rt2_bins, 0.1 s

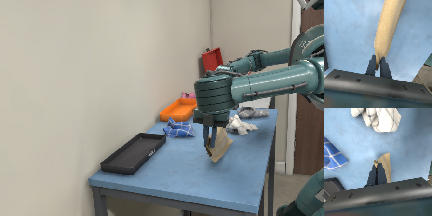R 402 -93 73, 8 1 -100, -100 0 -8, 4. L 403 110 76, 9 0 -100, -100 1 -9, 13. Base. Camera 142 1076 499, 39 -88 -28, -92 -39 -7

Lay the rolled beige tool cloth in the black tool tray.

0 135 132 133 128 123 128 255 135 132 133 128 123 128 239 128 128 128
